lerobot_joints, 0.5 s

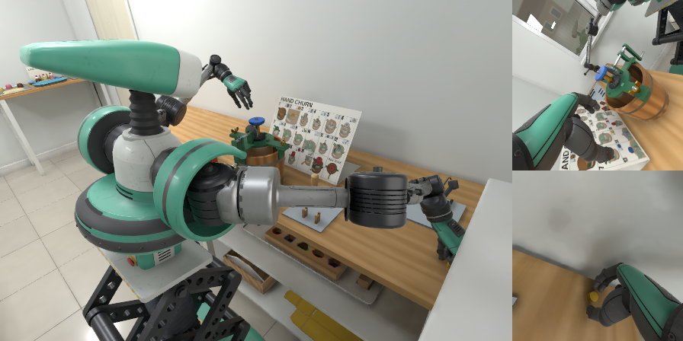R joints 102 59 -121 65 69 -79 119, 517 -583 20, 0 0 -100, -26 -97 0, 33, tips 15 22 125, 24 71 125, 6 71 125, -10 41 66, -22 39 60. L joints 90 30 -25 35 89 -111 -100, 628 284 277, 23 -29 -93, 27 94 -22, 76, tips 16 -1 124, 24 -93 126, 6 -92 125, -10 -40 66, -21 -39 60. Torso joints 206. Base. Camera -188 -598 669, 59 62 -52, 68 -73 -9
{"right_j1.pos": 101.8, "right_j2.pos": 59.1, "right_j3.pos": -121.3, "right_j4.pos": 64.6, "right_j5.pos": 68.6, "right_j6.pos": -78.9, "right_j7.pos": 118.8, "right_grip.pos": 35, "right_thumb_x.pos": 15.1, "right_thumb_y.pos": 22.4, "right_thumb_z.pos": 124.6, "right_index_x.pos": 23.9, "right_index_y.pos": 70.8, "right_index_z.pos": 125.5, "right_middle_x.pos": 6.3, "right_middle_y.pos": 70.7, "right_middle_z.pos": 125.4, "right_ring_x.pos": -9.7, "right_ring_y.pos": 40.7, "right_ring_z.pos": 66.1, "right_little_x.pos": -21.5, "right_little_y.pos": 39.0, "right_little_z.pos": 59.8, "left_j1.pos": 89.8, "left_j2.pos": 29.7, "left_j3.pos": -25.1, "left_j4.pos": 34.9, "left_j5.pos": 89.0, "left_j6.pos": -110.7, "left_j7.pos": -100.1, "left_grip.pos": 79, "left_thumb_x.pos": 15.5, "left_thumb_y.pos": -1.2, "left_thumb_z.pos": 124.5, "left_index_x.pos": 23.8, "left_index_y.pos": -92.5, "left_index_z.pos": 125.6, "left_middle_x.pos": 6.2, "left_middle_y.pos": -92.4, "left_middle_z.pos": 125.4, "left_ring_x.pos": -10.0, "left_ring_y.pos": -40.2, "left_ring_z.pos": 65.8, "left_little_x.pos": -21.2, "left_little_y.pos": -38.8, "left_little_z.pos": 60.0, "t1.pos": 206.4, "forward.pos": 0.0, "left.pos": 0.0, "turn_left.pos": 0.0}

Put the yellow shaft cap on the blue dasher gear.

{"right_j1.pos": 101.4, "right_j2.pos": 58.9, "right_j3.pos": -121.3, "right_j4.pos": 64.4, "right_j5.pos": 68.6, "right_j6.pos": -78.6, "right_j7.pos": 119.0, "right_grip.pos": 23, "right_thumb_x.pos": 15.1, "right_thumb_y.pos": 28.7, "right_thumb_z.pos": 124.6, "right_index_x.pos": 23.9, "right_index_y.pos": 65.5, "right_index_z.pos": 125.5, "right_middle_x.pos": 6.3, "right_middle_y.pos": 65.4, "right_middle_z.pos": 125.4, "right_ring_x.pos": -9.8, "right_ring_y.pos": 40.9, "right_ring_z.pos": 66.2, "right_little_x.pos": -20.9, "right_little_y.pos": 39.1, "right_little_z.pos": 59.1, "left_j1.pos": 89.8, "left_j2.pos": 29.7, "left_j3.pos": -25.1, "left_j4.pos": 34.9, "left_j5.pos": 89.0, "left_j6.pos": -110.7, "left_j7.pos": -100.1, "left_grip.pos": 79, "left_thumb_x.pos": 15.5, "left_thumb_y.pos": -1.4, "left_thumb_z.pos": 124.5, "left_index_x.pos": 23.8, "left_index_y.pos": -92.5, "left_index_z.pos": 125.6, "left_middle_x.pos": 6.2, "left_middle_y.pos": -92.7, "left_middle_z.pos": 125.4, "left_ring_x.pos": -10.1, "left_ring_y.pos": -40.2, "left_ring_z.pos": 66.0, "left_little_x.pos": -20.9, "left_little_y.pos": -38.7, "left_little_z.pos": 59.9, "t1.pos": 206.5, "forward.pos": -0.2, "left.pos": -0.1, "turn_left.pos": 0.0}
